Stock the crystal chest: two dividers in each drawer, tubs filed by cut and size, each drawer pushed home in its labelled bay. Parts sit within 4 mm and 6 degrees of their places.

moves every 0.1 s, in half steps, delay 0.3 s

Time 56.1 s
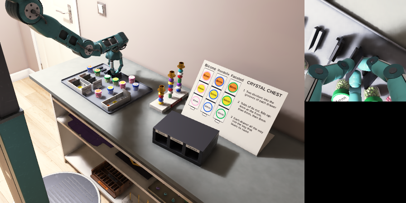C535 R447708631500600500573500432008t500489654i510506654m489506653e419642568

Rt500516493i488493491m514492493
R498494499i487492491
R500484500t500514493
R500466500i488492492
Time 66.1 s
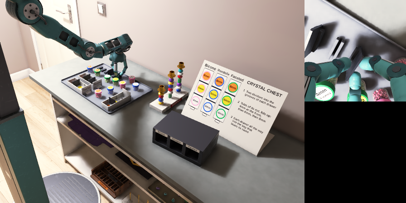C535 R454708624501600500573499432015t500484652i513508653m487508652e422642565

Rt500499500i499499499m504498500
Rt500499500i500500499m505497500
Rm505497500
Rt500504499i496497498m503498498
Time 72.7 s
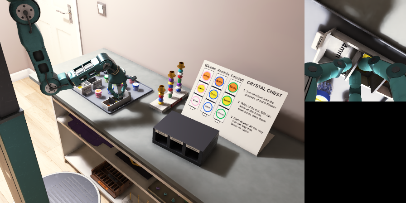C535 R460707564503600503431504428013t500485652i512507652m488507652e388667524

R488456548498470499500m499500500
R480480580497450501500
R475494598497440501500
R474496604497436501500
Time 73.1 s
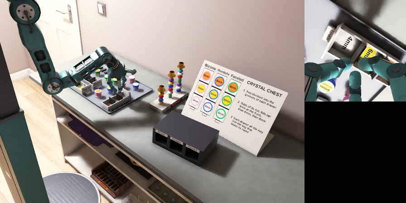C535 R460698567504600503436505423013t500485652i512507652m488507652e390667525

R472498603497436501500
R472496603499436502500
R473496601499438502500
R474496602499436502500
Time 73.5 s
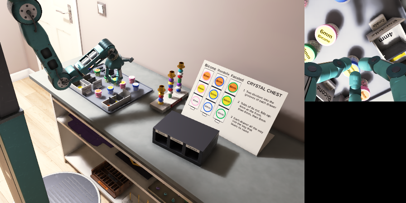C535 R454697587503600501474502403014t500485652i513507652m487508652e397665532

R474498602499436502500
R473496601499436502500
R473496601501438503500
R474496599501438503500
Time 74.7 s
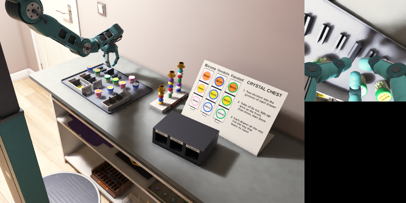C535 R441700637501600500573499432014t500485652i513507652m487508652e415642571

R500508500t500498500i503501500m498501500
R500516500t500496500i505503500m496502500
R500526500501500503500
R502532501
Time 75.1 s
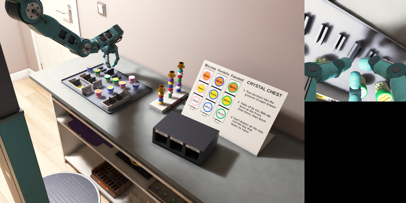C535 R441700637501600500573500432014t500484652i513507652m487508652e415642571

R502530501
R500522500
hold
hold
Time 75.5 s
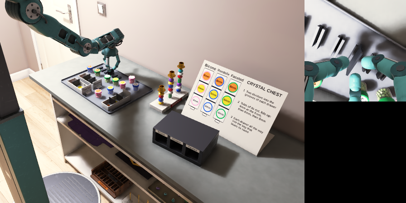C535 R441707637499600500573501432023t500481652i517510652m483510652e416641571

R500500500
hold
hold
Rt500503500i499499500m502499500
Rt500505500i497498500m504498500
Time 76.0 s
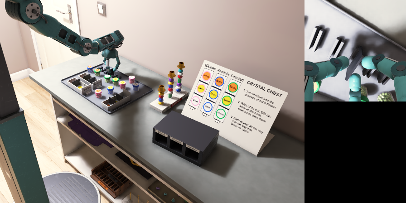C535 R441708637499600500573501432023t500481652i517510652m483510652e416641571

hold
Rt500505500i497498500m504498500
Rt500505500i496498500m504498500
Rt500505500m504498500
Rt500505500i496498500m504498500
Rt500500499i496498500m502499500
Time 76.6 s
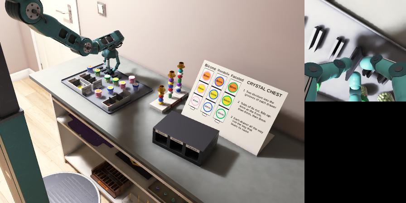C535 R441708637499600500573501432015t500486652i515508652m487508652e416641571

Rt500499500i496498500m500500499
Ri495497500
Ri495497500
Rt500504498i497498498m504497498
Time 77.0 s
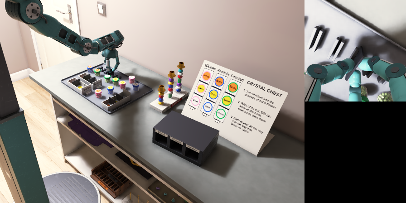C535 R441708637499600500573501432008t500489653i512507653m489506653e416641571

Rt500509496i493496495m509495496
Rt500513493i489493491m514492492
R500498500i489493492m511493494
R500488500
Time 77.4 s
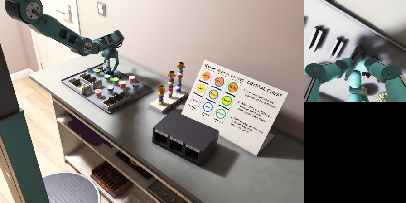C535 R441708637499600500573501432006t500488653i508505653m490506652e416641571

R500474500
R500454500i490493494
R500438500i491493494
R500444500i491493494m509494495
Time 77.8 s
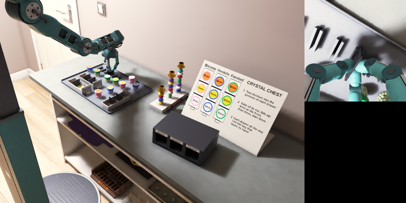C535 R441707637499600500573501432001t500489652i507504651m493504651e416641571

R500464500i491493494m509494495
R500484500i491493493m509493494
Ri491492493m509493494
Ri491492494m509493494
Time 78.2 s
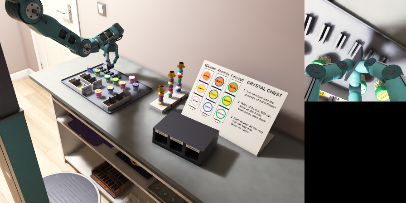C535 R441696637500600501573501432002t500489652i507504651m493504651e416641571

Ri491492494m509493494
R500498500i492492494m509493494
R500488500i492492494m508493494e500488500
R500472500i492492494m508493494e500472500
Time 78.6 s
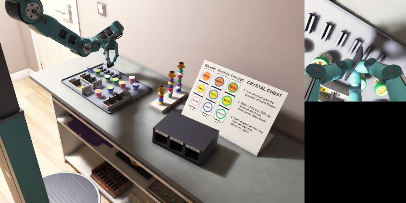C535 R441695637499600500573501432001t500489652i507504651m493504651e416641571

R500460500i492491494m508492494e500458500
R500456500i492491494m508492494e500456500
R500464500i492491494m508492494e500462500
R500480500i492491494m508492494e500478500
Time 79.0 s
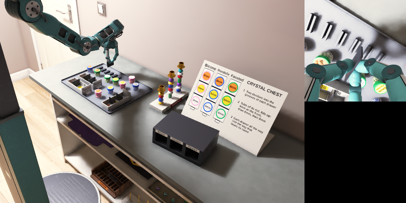C535 R441691637499600500573501432001t500489652i507504651m493504651e416636571

Ri493491494m508492495
R500500500i493491494m508492495
Ri493491494m508492495
Ri493491494m508492494
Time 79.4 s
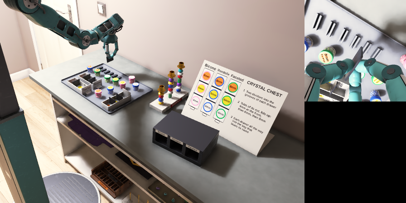C535 R441685637499600500573501432001t500489652i507504651m493504651e416631571

Ri493491494m508492494
R494500494i493490494m508492494
R488502484i489493492m511494493
R472508464
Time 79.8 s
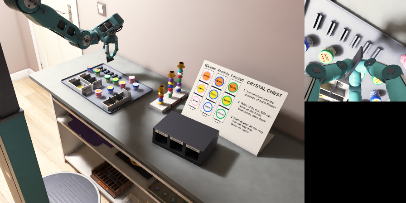C535 R441685637499600500573501432001t500489652i507504651m493504651e416631571

R457510445
R441514425
R430516410
R422520401498500499500
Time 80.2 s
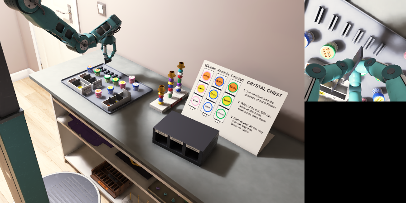C535 R436686630499600501573501432001t500489652i507504651m493504651e411639564

R420522400
R420522400
R423520402
R431524413
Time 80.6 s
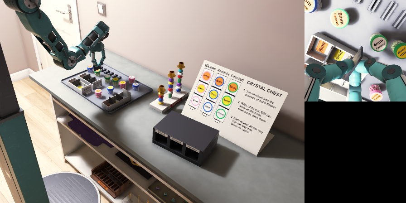C535 R420690610501600501573500432001t500489652i507504651m493504651e397652546

R446530432
R468532458
R489530483
R499522497
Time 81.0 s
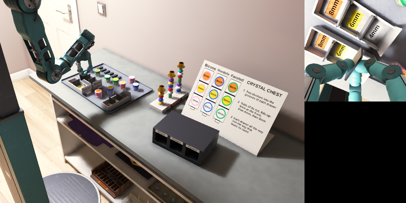C535 R407694594500600501573500432001t500489652i507504651m493504651e387657531

R501510503
hold
hold
hold
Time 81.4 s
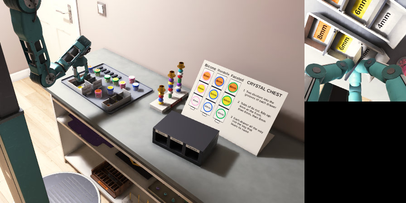C535 R404699590500600500573500432001t500489652i507504651m493504651e382658524

R501504498503498504500
R503508499507498508500
R503510499507498508500
R502510501
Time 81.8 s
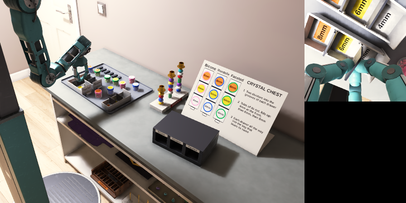C535 R404699590500600500573500432001t500489652i507504651m493504651e382658525

R500512500
R500512500
R500512500
R500512500
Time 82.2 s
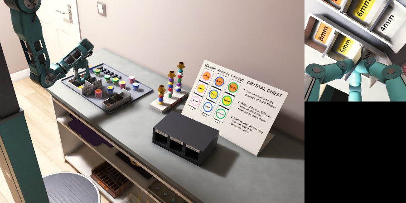C535 R405701590495600504574506433001t500489652i507504651m493504651e382658524

R500512500
R500512500
R500512500502500501500
R500512500
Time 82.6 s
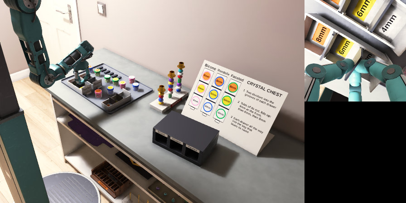C535 R405704590496600504574506433001t500489652i507504651m493504651e382658524

R500512500
R500510500
hold
R500502500
